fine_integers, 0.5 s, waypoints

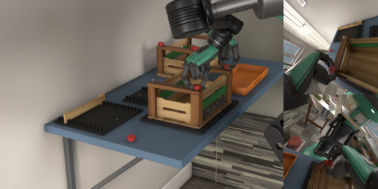R 354 -128 158, -1 -1 -100, -98 22 1, 23, tips 15 28 124, 24 66 125, 5 65 126, -10 43 56, -22 42 51. L 357 122 159, 0 0 -100, -69 -72 0, 24, tips 15 -26 124, 24 -65 125, 6 -65 124, -10 -43 56, -22 -42 51. Base. Camera -284 1435 667, 51 -79 -35, -84 -54 -3
35423,-12772,15830,19595,-24400,-49,2270,1473,2812,12415,2445,6621,12542,541,6542,12599,-993,4307,5586,-2187,4221,5050,35669,12154,15944,29142,-11709,53,2413,1531,-2586,12423,2386,-6507,12483,640,-6491,12438,-1020,-4317,5585,-2185,-4163,5078,0,0,0

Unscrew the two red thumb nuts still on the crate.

35391,-12733,15792,4136,-31015,-37,3698,1466,2137,12413,2328,7278,12545,641,7271,12478,-983,4092,6323,-2103,3914,5675,35594,12186,15934,18841,-25231,-7,3641,1538,-2071,12476,2363,-7176,12584,641,-7154,12540,-1010,-4108,6305,-2109,-3932,5700,-1,0,0
